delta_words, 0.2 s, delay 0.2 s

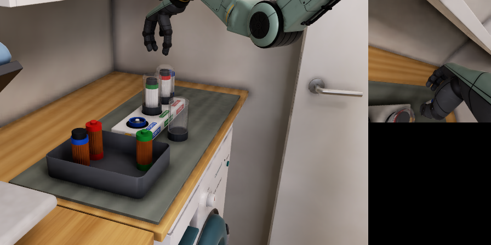R -71 265 1189, 0 100 -1, -65 1 76, 48, tips 19 22 149, 31 90 150, 8 90 150, -13 48 79. Camera 474, 2 41 91, 100 -4 0

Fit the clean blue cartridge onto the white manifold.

R right 26 down 23 away 83 tipaway 1 cw 6 close 1t500500500i500499500m500501500r500500499
